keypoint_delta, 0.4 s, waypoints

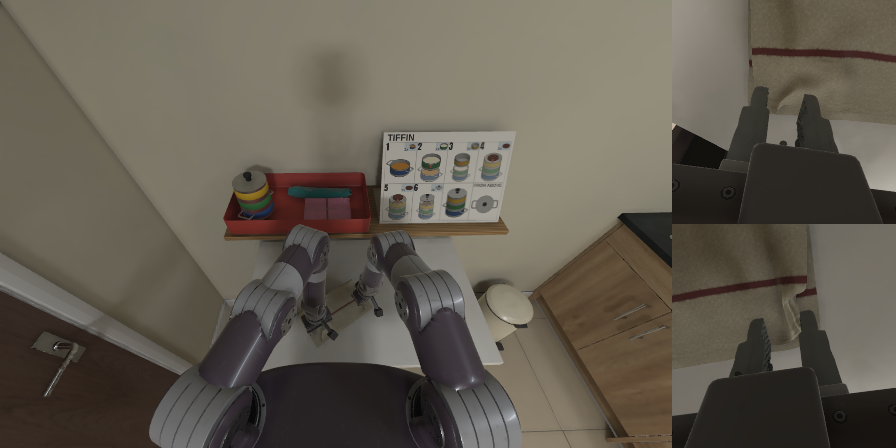R 105 954 447, -4 98 17, 82 -7 57, 26. L -66 950 333, 1 100 1, 87 -1 50, 26. Base. Head 0 48. Camera 1009, 0 74 67, 100 0 0

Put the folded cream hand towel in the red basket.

R497493485494499505494500505 L488481524504500477492499516 B500500500
